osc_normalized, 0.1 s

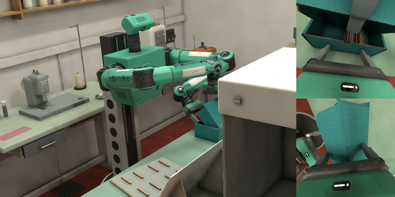R 610 -19 939, 2 1 -100, 100 -1 2, 103. L 547 -19 846, 81 -2 -58, -2 -100 1, 100. Base. Camera 1647 -1607 1650, -65 69 -32, 74 66 -8

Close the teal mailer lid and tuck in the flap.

[0.024, -0.001, -0.005, 0.001, 0.006, -0.002, -0.40, 0.000, 0.000, 0.000, 0.000, 0.000, 0.000, -0.83, 0.000, 0.000, 0.000]
